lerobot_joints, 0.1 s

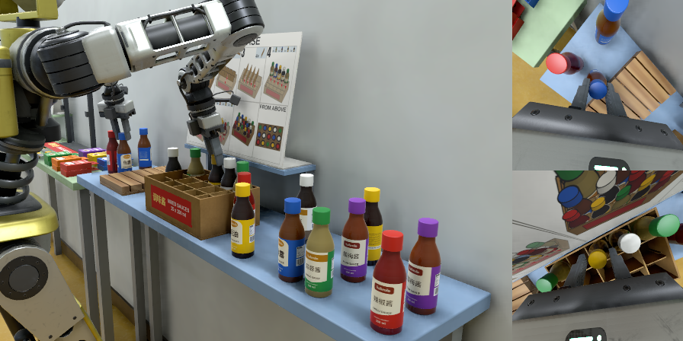R joints 108 17 -117 105 -94 68 -77, 441 -51 145, 25 -7 -96, -27 -96 0, 42. L joints 114 85 -124 104 -102 70 -129, 416 473 140, 23 13 -96, 49 -87 0, 29. Torso joints 429. Base. Camera -213 -1031 390, 61 76 -23, 78 -62 0
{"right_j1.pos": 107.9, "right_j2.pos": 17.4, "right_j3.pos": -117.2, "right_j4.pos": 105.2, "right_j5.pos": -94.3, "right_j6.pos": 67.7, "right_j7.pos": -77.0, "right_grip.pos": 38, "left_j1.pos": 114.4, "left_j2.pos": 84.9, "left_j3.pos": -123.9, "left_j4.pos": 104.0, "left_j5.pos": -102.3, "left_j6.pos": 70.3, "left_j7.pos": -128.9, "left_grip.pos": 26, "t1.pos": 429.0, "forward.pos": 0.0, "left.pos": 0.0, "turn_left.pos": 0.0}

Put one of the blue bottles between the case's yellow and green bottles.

{"right_j1.pos": 108.1, "right_j2.pos": 17.5, "right_j3.pos": -117.0, "right_j4.pos": 105.3, "right_j5.pos": -94.0, "right_j6.pos": 67.9, "right_j7.pos": -77.1, "right_grip.pos": 38, "left_j1.pos": 114.7, "left_j2.pos": 85.1, "left_j3.pos": -123.5, "left_j4.pos": 104.2, "left_j5.pos": -102.1, "left_j6.pos": 70.8, "left_j7.pos": -129.1, "left_grip.pos": 0, "t1.pos": 429.0, "forward.pos": -0.1, "left.pos": 0.0, "turn_left.pos": 0.0}
